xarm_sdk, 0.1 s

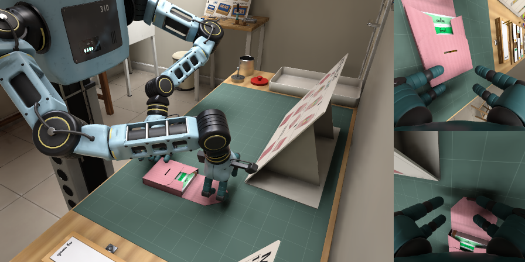R 554 -78 23, 1 32 -95, 6 -95 -32, 50, tips 19 -32 116, 19 34 117, -19 32 115, -19 -32 116. L 348 -103 37, 27 -63 -73, -20 -77 60, 48, tips 19 32 116, 19 -32 115, -19 -32 116, -19 32 115. Base. Camera 757 -598 552, -40 74 -55, 88 47 -1
right.set_servo_cartesian([553.8, -78.2, 23.2, -161.3, -1.9, 3.0])
right.set_gripper_position(379)
right.move_thumb(18.6, -32.0, 115.6)
right.move_index(18.6, 34.1, 117.0)
right.move_middle(-18.6, 32.0, 115.5)
right.move_ring(-18.6, -32.1, 115.7)
left.set_servo_cartesian([347.6, -102.5, 37.0, 140.4, -19.6, 0.9])
left.set_gripper_position(363)
left.move_thumb(18.6, 32.0, 115.8)
left.move_index(18.6, -31.8, 115.4)
left.move_middle(-18.6, -32.4, 115.8)
left.move_ring(-18.6, 31.7, 115.4)
base.move(0.0, 0.0, 0.0)

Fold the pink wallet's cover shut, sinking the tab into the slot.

right.set_servo_cartesian([573.4, -94.8, 29.2, -151.1, -2.2, 3.2])
right.set_gripper_position(367)
right.move_thumb(18.6, -31.5, 115.9)
right.move_index(18.6, 32.8, 115.9)
right.move_middle(-18.6, 32.7, 115.8)
right.move_ring(-18.6, -32.4, 116.1)
left.set_servo_cartesian([349.6, -102.0, 31.7, 140.0, -19.0, 1.2])
left.set_gripper_position(445)
left.move_thumb(18.6, 32.1, 115.3)
left.move_index(18.6, -53.8, 118.4)
left.move_middle(-18.6, -32.7, 115.6)
left.move_ring(-18.6, 32.2, 115.5)
base.move(0.1, 0.0, 0.0)
